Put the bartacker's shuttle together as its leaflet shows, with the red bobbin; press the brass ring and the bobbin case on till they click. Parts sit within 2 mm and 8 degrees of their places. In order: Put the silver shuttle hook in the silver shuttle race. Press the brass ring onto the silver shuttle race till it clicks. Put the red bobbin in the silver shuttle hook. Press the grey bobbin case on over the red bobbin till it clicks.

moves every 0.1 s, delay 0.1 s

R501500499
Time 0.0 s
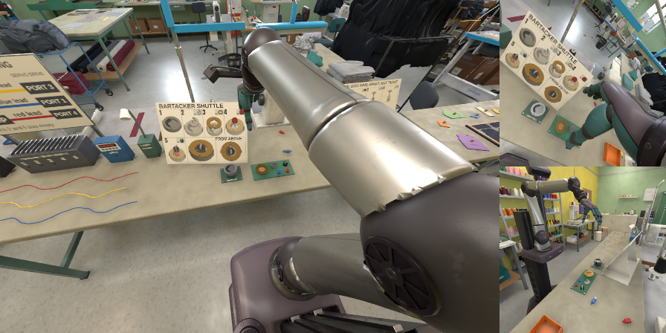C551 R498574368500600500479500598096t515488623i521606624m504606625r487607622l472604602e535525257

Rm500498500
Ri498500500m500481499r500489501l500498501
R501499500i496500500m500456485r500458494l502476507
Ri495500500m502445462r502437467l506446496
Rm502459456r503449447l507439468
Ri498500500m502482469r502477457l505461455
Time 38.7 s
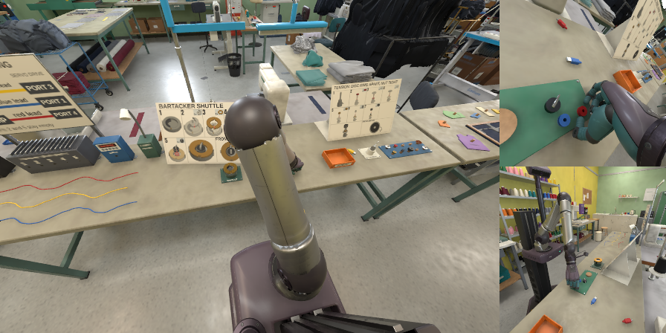C551 R549663378500600500561500579017t517525607i517570608m506543574r490540566l478539560e503542311

Rt500505500i500495500
hold
Ri500495500
Ri501495500
Ri501495500
Rt501502500i501494500
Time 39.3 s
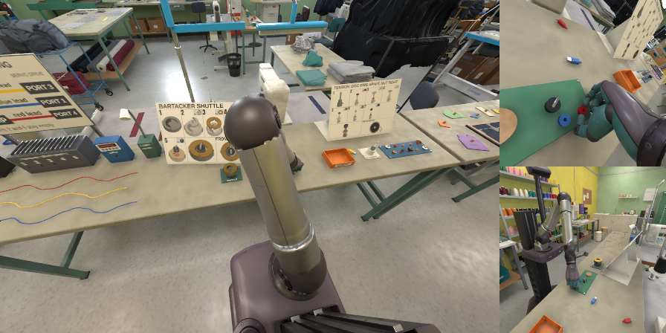C551 R549663378500600500561500579009t517529607i518563608m506543574r490540566l478539560e503542311

Rt500499499i500499499
Rt500502498i500497498m500500498r500500498l501500498
Rt500504498i500496497m500500497r500500497l501500497
Rm500500497
Rt501505498i501494498m500500497r500500497l501500497
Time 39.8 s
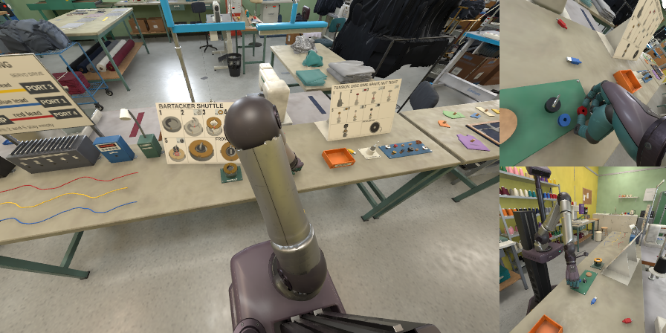C551 R549663378500600500561500579007t517530606i518561608m506543572r490540564l479539558e503542311

Rt501505498m500500497r500500497
Rm500500497r500500497l500500498
R500497499m500500497r500500497l500500498
R499492499
R496485499500499500500m500500497r500501497l500501498
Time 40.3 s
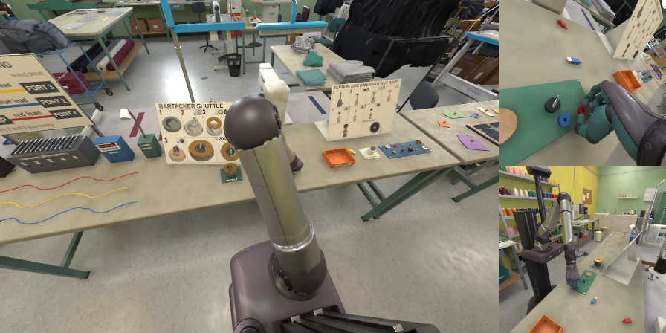C551 R549663378500600500561500579007t517531607i518561608m506544567r491540560l479539554e503541311

R490478499500496500500
R478473498500491500500m500500497l500501498
R461469497500485500500m500501498r499501498
R446468496500481500500
R434471496500479500500
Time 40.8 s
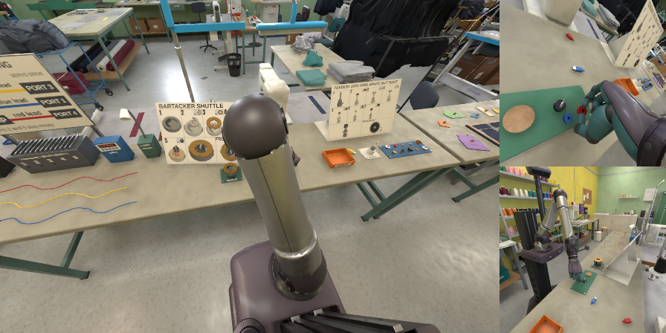C551 R539652378500600501551499586007t518531607i518561608m506544563r490541556l479540552e504535298

R429476495500478500500m500501499r500502499l500501499
R425481496500477500500
R425485495500477500500
R424489495500477501500
R423493495500477501500
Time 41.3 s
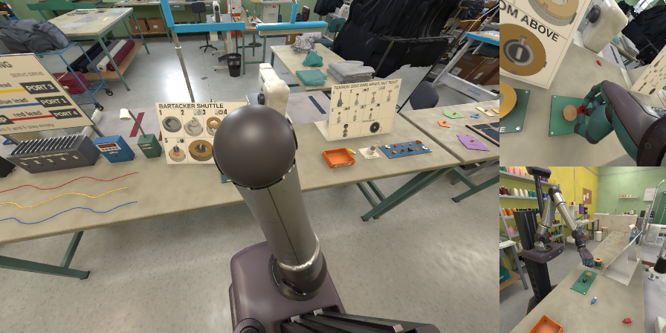C551 R513645376501600501525499597007t518531607i518561608m506545562r490543556l478541551e503531287

R422496495500477501500
R427500495500477501500
R439504495500477500500
R454507496500478501500
R469510498500481501500
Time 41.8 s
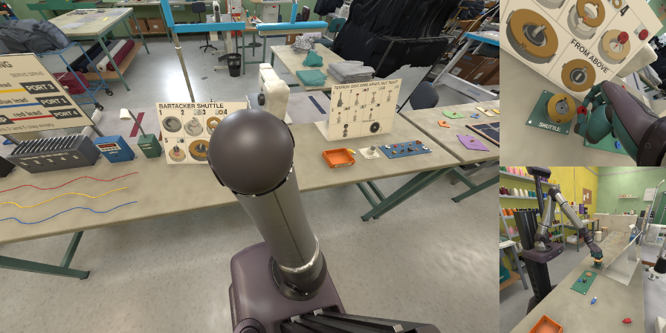C551 R485645375500600500495500600007t518531607i518561608m506545562r490543556l478541551e503531285

R481510499500486501500
R490507499
hold
hold
hold
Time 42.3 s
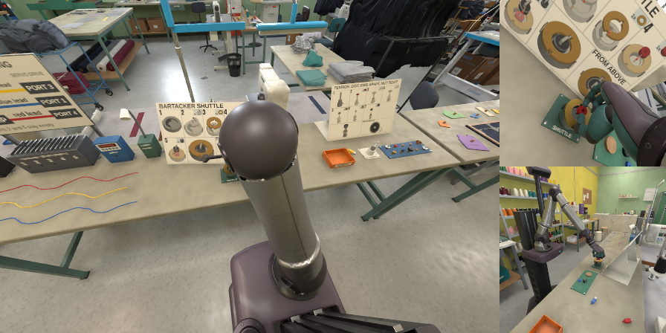C551 R478648374500600500480500598007t518531607i518561608m506545562r490543556l478541551e505532290

hold
R501500499500499500500
R502503499500500498500
R502505499501500495500
R501505499
R501504499501500496500
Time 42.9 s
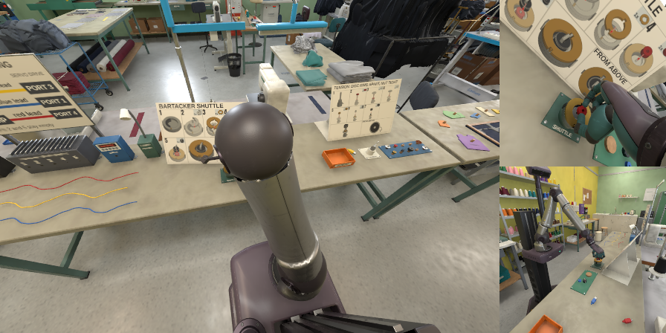C551 R478649374503600501479500598007t518531607i518561608m506545562r490543556l478541551e502533290

R501503500
hold
R501502500
R501502499
R501502499
